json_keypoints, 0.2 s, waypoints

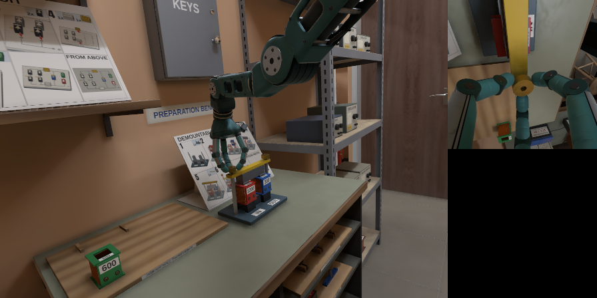R 592 -199 997, -21 15 -97, -77 58 26, 28, tips 0 -22 153, 20 12 152, -19 11 153. Base. Camera 126 383 1203, 63 -75 -20, -78 -62 -11
{"arm": {"points": [617.1, -217.1, 1112.7, 611.1, -212.6, 990.6, 573.8, -184.8, 1002.9], "thumb": [0.0, -21.5, 152.7], "index": [20.0, 11.6, 152.5], "middle": [-19.5, 11.2, 152.9]}, "base": [0.0, 0.0, 0.000]}

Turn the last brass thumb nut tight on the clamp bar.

{"arm": {"points": [609.5, -224.9, 1112.0, 600.3, -211.4, 992.1, 583.1, -185.8, 1000.5], "thumb": [0.0, -20.6, 152.3], "index": [17.1, 10.2, 152.4], "middle": [-15.7, 8.9, 152.7]}, "base": [-0.1, 0.0, 0.000]}
